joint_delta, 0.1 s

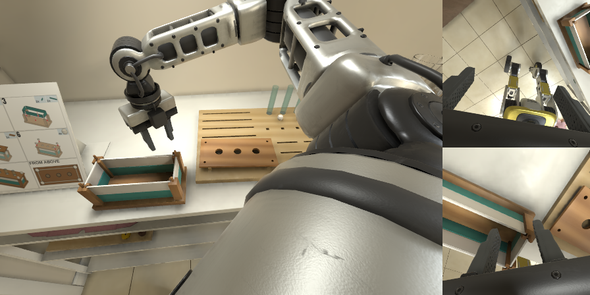R joints 106 47 -112 108 -83 77 63, 428 -201 997, 0 0 -100, -9 -100 0, 46. L joints 145 40 -112 101 132 -98 56, 365 171 1254, 0 0 -100, 0 -100 0, 110. Torso joints 462. Base. Head -49 48. Camera 92 -60 1333, 44 -51 -74, -76 -65 0

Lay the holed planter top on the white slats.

R505617484562468513326502 L499501499504498503501500 T502
